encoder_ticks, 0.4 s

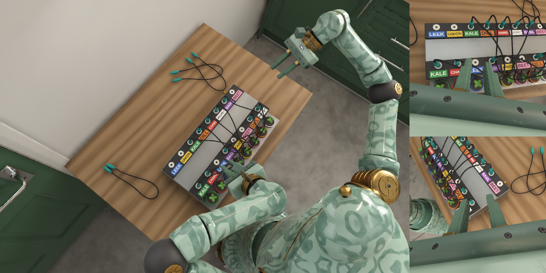R joints 112 57 -73 77 -88 107 -86, 575 -283 258, 13 69 -71, 98 -18 0, 30. L joints 140 24 -95 136 -134 105 77, 432 58 213, 69 -5 -72, -6 -100 0, 20. Torso joints 224. Base. Camera 364 261 1030, 22 -24 -95, -63 -78 5
3319,2701,1216,2920,1052,3265,1068,30,3640,2326,970,3599,522,3245,2920,20,224,0,0,2048

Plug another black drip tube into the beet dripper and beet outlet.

3327,2890,1251,3080,1069,3303,1103,30,3577,2684,966,3638,606,3010,2543,20,224,0,0,2048
